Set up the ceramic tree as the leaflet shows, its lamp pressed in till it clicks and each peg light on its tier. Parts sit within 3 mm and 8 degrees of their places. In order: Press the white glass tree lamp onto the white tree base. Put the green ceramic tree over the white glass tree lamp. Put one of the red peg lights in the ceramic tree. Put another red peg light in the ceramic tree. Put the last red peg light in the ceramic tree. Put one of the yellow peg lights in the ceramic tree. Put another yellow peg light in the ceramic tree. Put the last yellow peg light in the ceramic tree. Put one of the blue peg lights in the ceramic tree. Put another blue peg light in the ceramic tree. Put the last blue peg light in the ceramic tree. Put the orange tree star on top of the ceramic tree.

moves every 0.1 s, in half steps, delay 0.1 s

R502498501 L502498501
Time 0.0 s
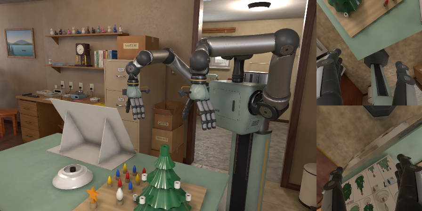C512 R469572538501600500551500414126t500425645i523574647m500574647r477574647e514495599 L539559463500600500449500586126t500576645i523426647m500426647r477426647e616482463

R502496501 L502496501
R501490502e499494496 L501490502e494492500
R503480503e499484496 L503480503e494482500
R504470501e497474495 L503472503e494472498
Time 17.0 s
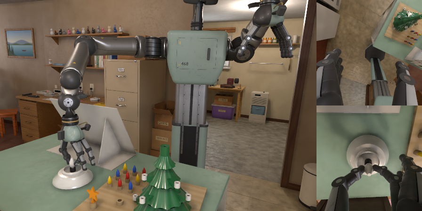C512 R420599451503600496592496460016t500481645i523578645m500515646r477578645e416487518 L589493441500600501400500510126t500576645i523426647m500426647r477426647e634416503

Rt500522490m500468482
R503498503
R503500503
R503502503
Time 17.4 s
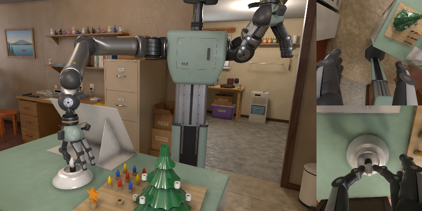C512 R420599451503600496592496460015t500482644i523578645m500515646r477578645e416487518 L589493441500600501400500510126t500576645i523426647m500426647r477426647e634416503

R502504501
R502508501
R504510501
R504514501
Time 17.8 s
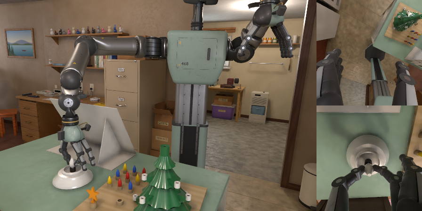C512 R420599451502600495592496460015t500482644i523578645m500515646r477578645e416487518 L589493442500600501400500510126t500576645i523426647m500426647r477426647e634416503

R502516501
R501516502
R503516503
R503514503
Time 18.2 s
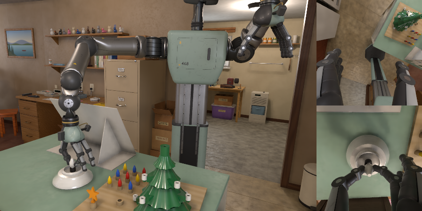C512 R421600451502600495592496460015t500482644i523578645m500514645r477578645e416488517 L589493442500600501400500510126t500576645i523426647m500426647r477426647e634416503

R503508503
R501502502
R501496502
R504492501
R504492501
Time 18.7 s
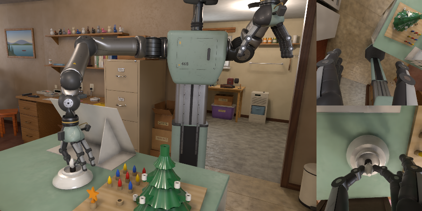C512 R420599451502600496592496460015t500482644i523578645m500514646r477578645e416487518 L589493441500600501400500510126t500576645i523426647m500426647r477426647e634416503

hold
hold
hold
R502494501t500517493m500475488
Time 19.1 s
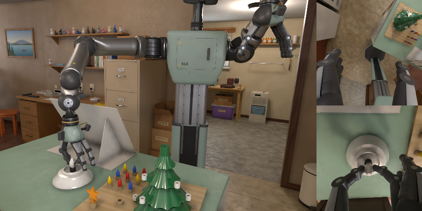C512 R421599451503600496592496460015t500481644i523578645m500514646r477578645e416487518 L589493441500600501400500510126t500576645i523426647m500426647r477426647e634416503

R502498501t500506498m500491497
Rt500499500m500500501
Rm500501500
hold
Rt500500499m500501499
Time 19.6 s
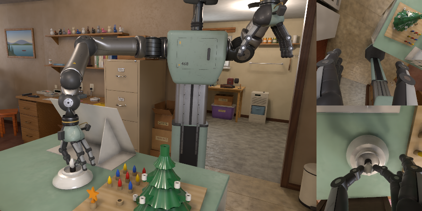C512 R421599450503600495592496460019t500479645i523578645m500516647r477578645e416487518 L589493442500600501400500510126t500576645i523426647m500426647r477426647e634416503

Rt500498499m500502499
R503498503t500493500i500508496m500509500r500508496
Rt500490500i500516491m500510500r500516491
Rt500493501i500517490m500508501r500517490
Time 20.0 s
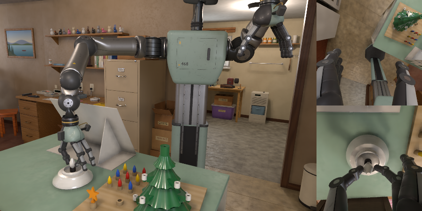C512 R421599450503600495592496460028t500476644i523582643m500521646r477582643e416487518 L589493441500600501400500510126t500576645i523426647m500426647r477426647e634416503

Rt500497501i500514491r500514491
Rt500496502i500506496m500505502r500508494
Rt500487504i500495503m500517504r500505496
Rt500470504i500484510m500529503r500504497
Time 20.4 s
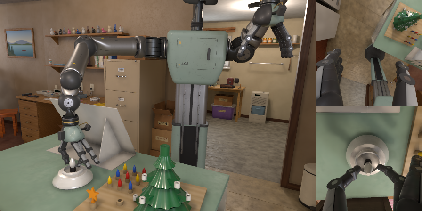C512 R421599450503600495592496460042t500469646i523597634m500529648r477598633e416487518 L589493441500600501400500510126t500576645i523426647m500426647r477426647e634416503

Rt500459499i500480511m500539499r500504497
Rt500468497i500483508m500528497
Rm500520496
Rt500489497i500496502
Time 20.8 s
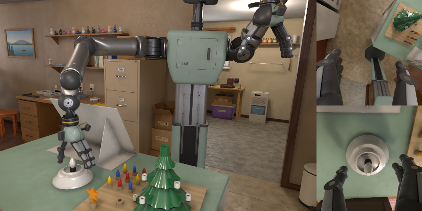C512 R421599450503600496592496460117t500432647i523576645m500567649r477602630e416487518 L589493441500600501400500510126t500576645i523426647m500426647r477426647e634416503

Rt500492498
Rt500495498
Rt500499499i500499500m500500499
R501488502t500504500i500495500m500496500
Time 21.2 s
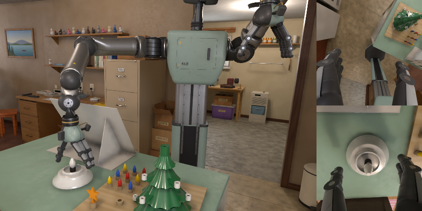C512 R421599450503600496592496460126t500424645i523574647m500574647r477602629e416487518 L589493441500600501400500510126t500576645i523426647m500426647r477426647e634416503

R501476502t500508500i500492500m500493500
R506454500t500510500i500490500m500490500
R511432499t500511500i500490500m500490500
R523420492t500509500i500490500m500490500
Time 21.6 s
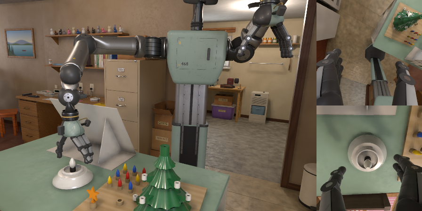C512 R421592450503600495592496460113t500433645i523564647m500564647r477602629e415485519 L589493441500600501400500510126t500576645i523426647m500426647r477426647e634416503

R541420480502498501500t500507500i500490500m500490500e511462482
R566430467t500506500i500489500m500489500
R585446456502498501500t500506500i500489500m500489500
R600454447502496499500t500507500i500489500m500489500
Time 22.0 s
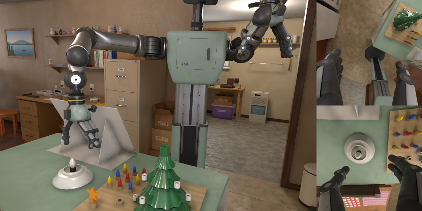C512 R434575443502600496592496462090t500443646i523550647m500550647r477602629e419477514 L589493442500600501400500510126t500576645i523426647m500426647r477426647e634416503

R600460447502496499500t500508499i500489500m500489500
R600460447500496500500t500508499i500489500m500489500
R600460449500496500500t500509500i500488500m500488500e564476435
R599458451502496501500t500509500i500495500m500495500e572474435
